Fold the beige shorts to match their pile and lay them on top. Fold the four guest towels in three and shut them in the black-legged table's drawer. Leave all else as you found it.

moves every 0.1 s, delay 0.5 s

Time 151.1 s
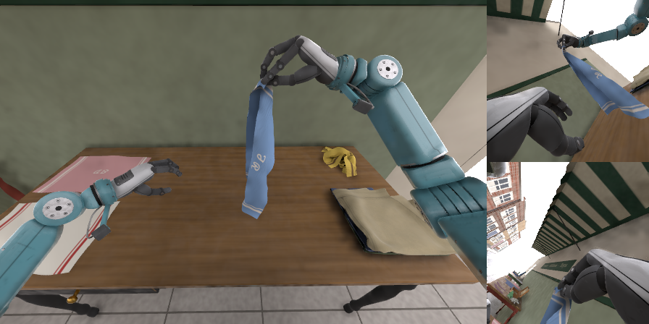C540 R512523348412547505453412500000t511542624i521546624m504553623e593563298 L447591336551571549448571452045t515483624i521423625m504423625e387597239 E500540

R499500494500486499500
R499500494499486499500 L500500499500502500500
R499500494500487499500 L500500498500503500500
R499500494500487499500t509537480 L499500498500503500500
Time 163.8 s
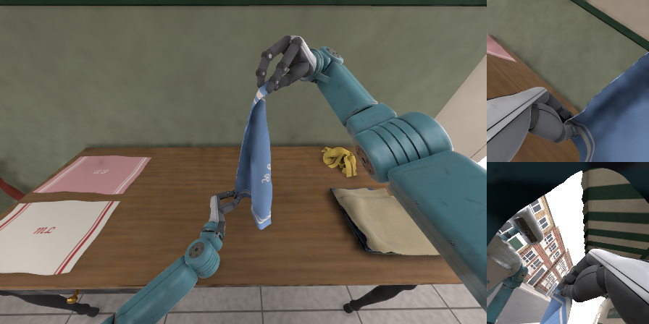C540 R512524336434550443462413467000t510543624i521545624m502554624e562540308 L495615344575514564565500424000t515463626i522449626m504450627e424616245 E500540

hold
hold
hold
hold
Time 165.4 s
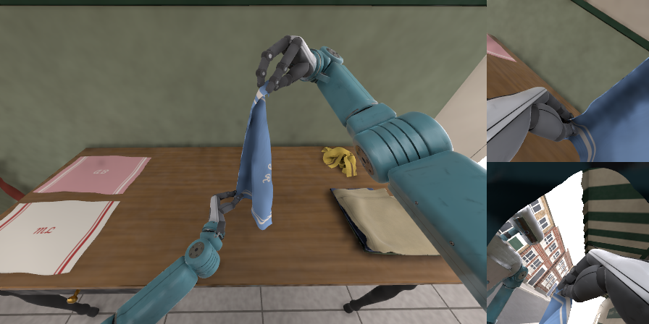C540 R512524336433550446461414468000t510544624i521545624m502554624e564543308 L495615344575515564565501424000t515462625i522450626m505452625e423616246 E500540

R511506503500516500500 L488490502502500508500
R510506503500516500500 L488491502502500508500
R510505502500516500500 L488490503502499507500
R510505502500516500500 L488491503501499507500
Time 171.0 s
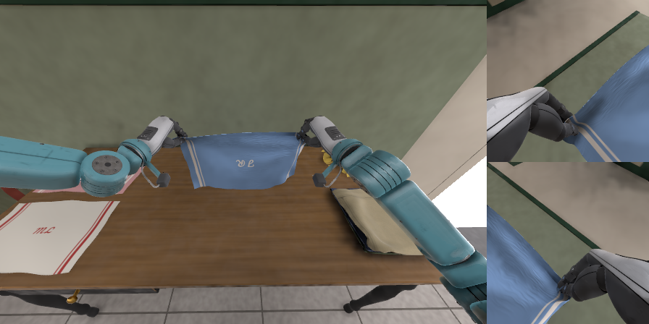C540 R544566359479564574483423562000t512547623i522549625m505556626e607591269 L454566358519564574484577438000t515461625i522449626m505453625e386517276 E500540

hold
hold
R501502512500500500500 L498503512e499510504
R501505525 L498506524e500518509
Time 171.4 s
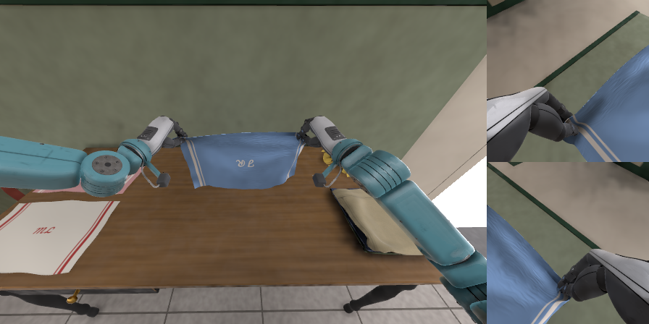C540 R544566359479564574483423562000t512547623i522549625m505556626e607591269 L454566358519564574484577438000t515461625i522449626m505453625e386517276 E500540

R501507532 L498508531e500523511
R501507532 L499508532e502523512
R501506531 L498507531e506518513
R501507531 L498507530
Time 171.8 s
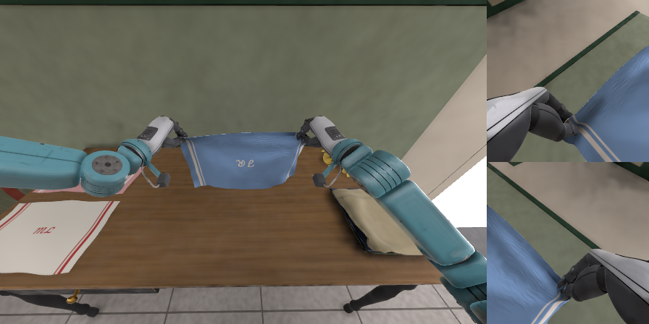C540 R544566361479564574483423562000t512547623i522549625m505556626e606591270 L454566360519564574484577438000t515461625i522449626m505453625e386519277 E500540

R501506531 L499507531
R501506531 L499507531
R501506531 L499508530
R501507531 L499507530
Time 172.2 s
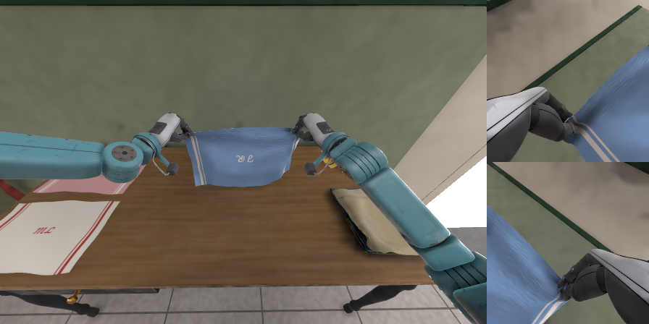C540 R543569374479564574483423562000t512547623i522549625m505556626e602590276 L454569373519564574484576438000t515461625i522449626m505453625e388527282 E500540

R501506531 L499508531
R501506531 L499507531
R501506531 L499508530
R501505529 L499507528500499500500
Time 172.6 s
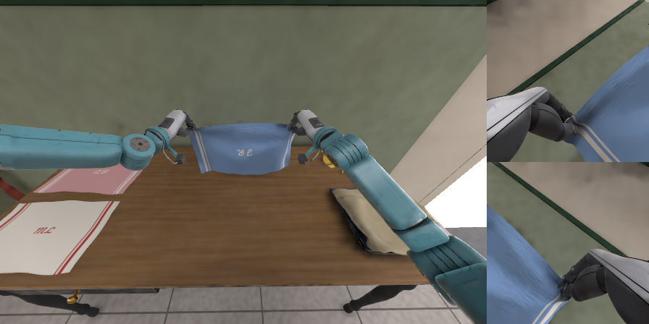C540 R543572387479564574483424562000t511547623i522549625m505556626e597588282 L454572386519564574484577438000t515461625i522449626m505453625e393530288 E500540

R501503519 L498506518
hold
L499501500
hold
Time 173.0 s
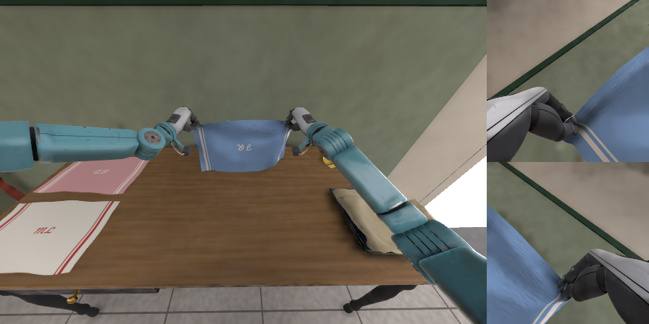C540 R542575399479565574483424562000t511547623i522549625m505556626e591584289 L454575398519564574484577438000t515461625i522449626m505453625e400535294 E500540

hold
B500501499
B498507495
B496516488
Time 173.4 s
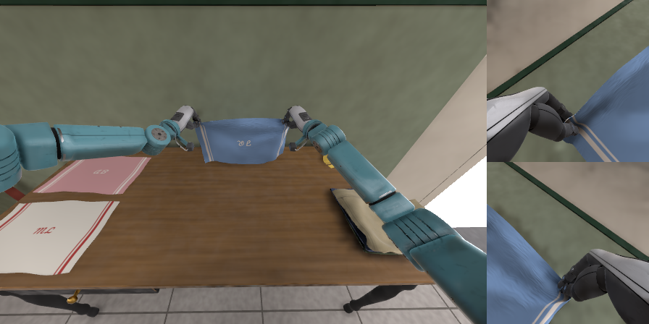C540 R542576404479564574482423562000t511547623i522549625m505556626e588582292 L453576403518564574484577438000t515461625i522449626m505453625e403537297 E500540

B494527480
B492538473
B490547466
B488553461
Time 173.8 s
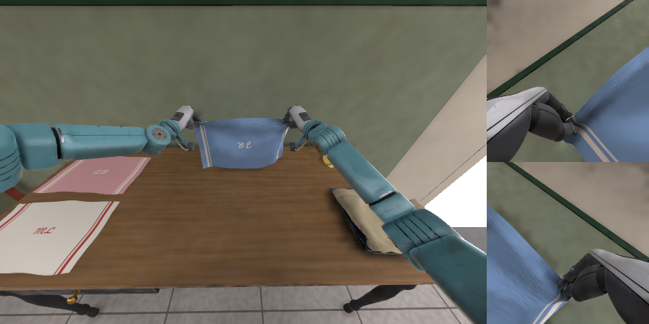C540 R542576404479564574483423562000t511547623i522549625m505556626e588582291 L453576403518564574484577438000t515461625i522449626m505453625e403537296 E500540

B487558458
B487562455
B487565453
B487565452
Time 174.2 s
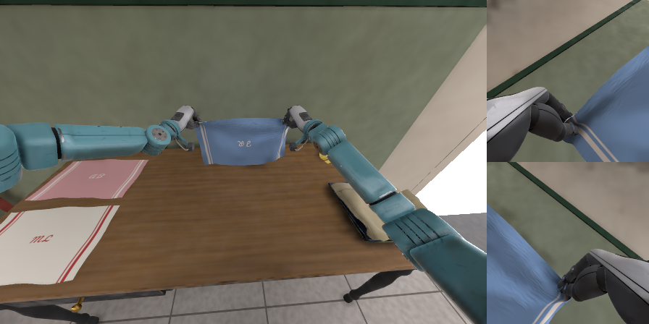C540 R542576404479564574483423562000t511547623i522549625m505556626e588582291 L453576403518564574484577438000t515461625i522449626m505453625e403537296 E500540

B487563454
B487560456
B488555460
B490548465
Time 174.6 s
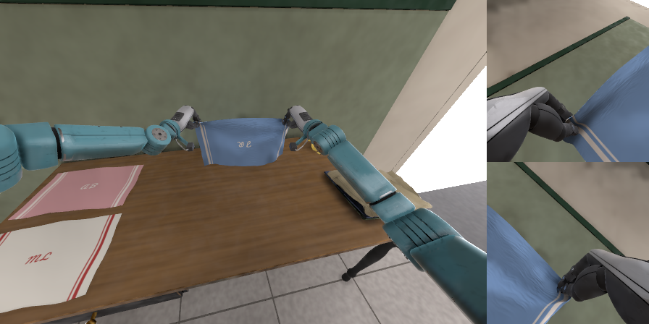C540 R542576404479564574482423562000t512547623i522549625m505556626e588582292 L454576403518564574484577438000t515461625i522449626m505453625e403537297 E500540

B491540471
B493531477
R502500500500500500500 B495521484
B497510492
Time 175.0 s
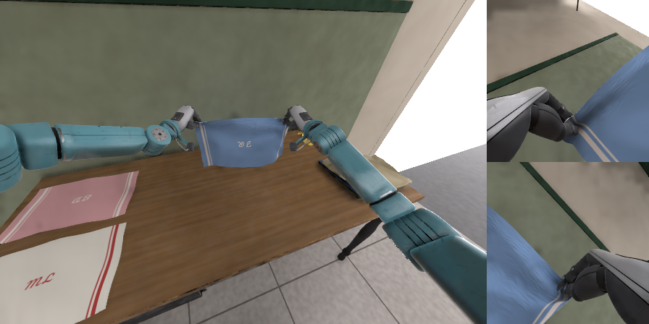C540 R542576404479564574482423562000t512547623i522549625m505556626e589582292 L454576403518564574485577438000t515461625i522449626m505453625e404537297 E500540

hold
hold
hold
hold
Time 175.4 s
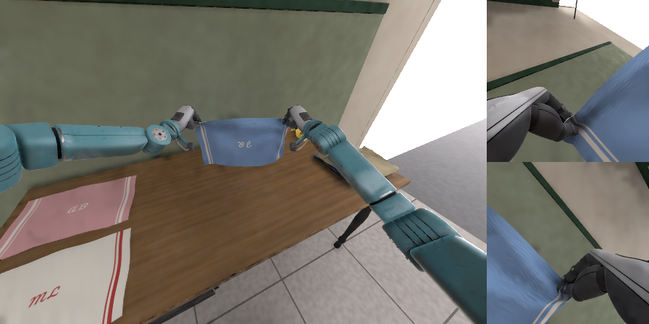C540 R542576404479564574482423562000t512547623i522549625m505556626e589582292 L454576403518564574485577438000t515461625i522449626m505453625e404537297 E500540

hold
hold
R500500500 L500500500
hold
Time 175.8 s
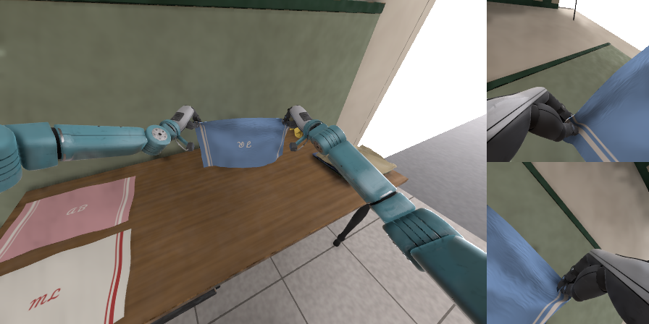C540 R542576404479564574482423562000t512547623i522549625m505556626e588582292 L453576403518564574484577438000t515461625i522449626m505453625e403537296 E500540

hold
hold
hold
hold
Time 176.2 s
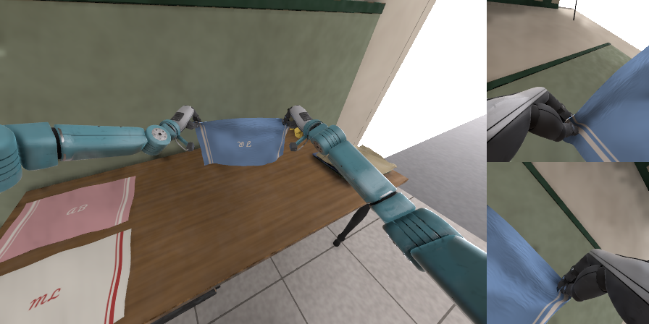C540 R542576404479564574482423562000t512547623i522549625m505556626e589582292 L454576403518564574485577438000t515461625i522449626m505453625e403537297 E500540

hold
hold
hold
hold
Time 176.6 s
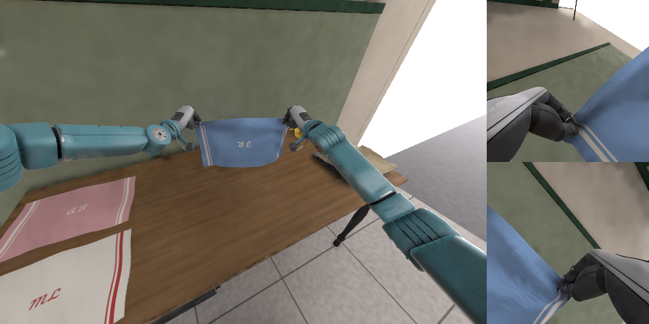C540 R542576404479564574482423562000t512547623i522549625m505556626e589582292 L454576403518564574485577438000t515461625i522449626m505453625e403537297 E500540

hold
hold
hold
hold
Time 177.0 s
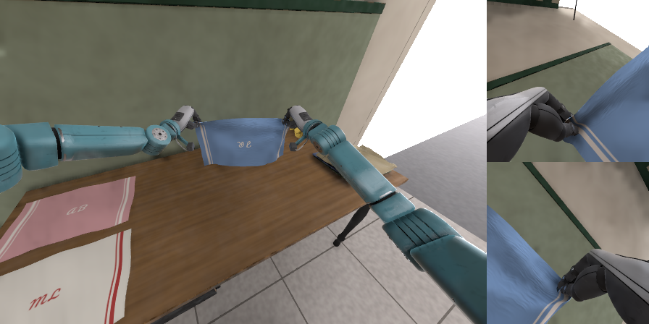C540 R542576404479564574482423562000t512547623i522549625m505556626e588582292 L454576403518564574485577438000t515461625i522449626m505453625e403537297 E500540

hold
hold
R501505499 L501505499
R502511498 L503511498500501500500
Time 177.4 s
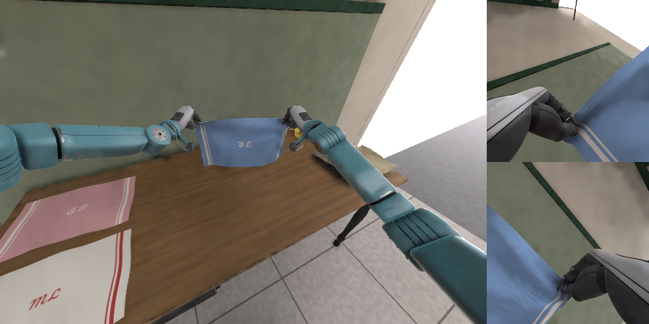C540 R542576404479564574482423562000t512547623i522549625m505556626e588582292 L454576403518564574485577437000t515461625i522449626m505453625e403537297 E500540

R502514497500501500500 L504514498
R502514496 L503514497
R501512491 L502512491
R500512485 L501512485
R500512482 L500511482
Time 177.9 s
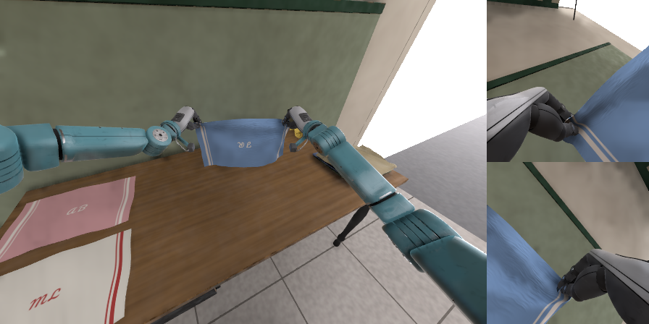C540 R542578404479564574482423562000t512547623i522549625m505556626e589583291 L454578403519564574485576437000t515461625i522449626m505453625e404538297 E500540

R500512482 L500512482
R500512483 L500512483
R501512483 L500513483
R500512482 L500512482
